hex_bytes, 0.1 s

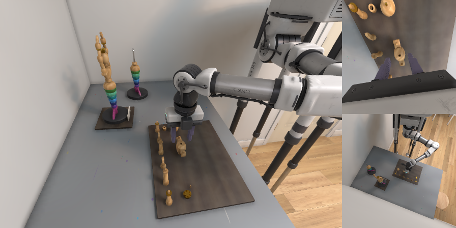R 51 409 407, -1 100 1, 99 1 17, 47. Base. Camera 495, 2 60 80, 100 -3 0

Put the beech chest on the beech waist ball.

7F37FB876800800800930800800800
